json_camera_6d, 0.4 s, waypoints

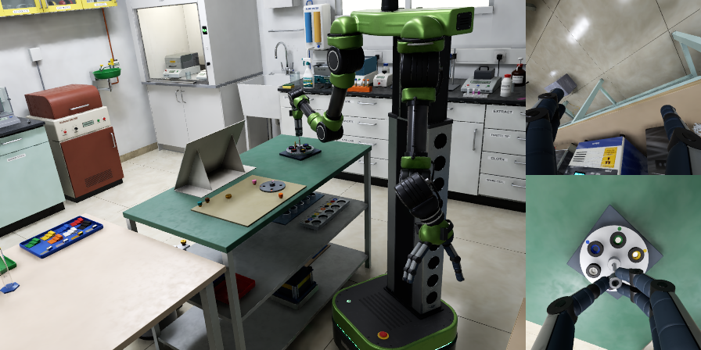R 202 -236 2483, 10 92 37, -4 37 -93, 6, tips 0 -12 145, 12 11 147, -12 11 146. L 451 266 1167, -4 100 2, 98 3 18, 126, tips 0 75 145, 12 -74 147, -12 -74 147. Base. Camera 848, -9 -92 -37
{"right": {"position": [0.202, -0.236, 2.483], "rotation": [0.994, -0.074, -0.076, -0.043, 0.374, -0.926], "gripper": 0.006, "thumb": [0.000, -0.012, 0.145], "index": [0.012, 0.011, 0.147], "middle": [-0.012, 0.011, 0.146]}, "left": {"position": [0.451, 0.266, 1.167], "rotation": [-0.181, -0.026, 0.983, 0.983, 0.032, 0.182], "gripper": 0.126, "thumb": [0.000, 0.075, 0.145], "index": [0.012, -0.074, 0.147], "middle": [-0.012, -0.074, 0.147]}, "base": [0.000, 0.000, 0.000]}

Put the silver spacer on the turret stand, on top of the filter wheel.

{"right": {"position": [0.204, -0.217, 2.490], "rotation": [0.995, -0.068, -0.073, -0.042, 0.378, -0.925], "gripper": 0.000, "thumb": [0.000, -0.004, 0.141], "index": [0.012, 0.002, 0.143], "middle": [-0.012, 0.003, 0.143]}, "left": {"position": [0.451, 0.266, 1.167], "rotation": [-0.184, -0.030, 0.982, 0.982, 0.028, 0.185], "gripper": 0.126, "thumb": [0.000, 0.075, 0.145], "index": [0.012, -0.074, 0.147], "middle": [-0.012, -0.074, 0.147]}, "base": [0.000, 0.000, 0.000]}
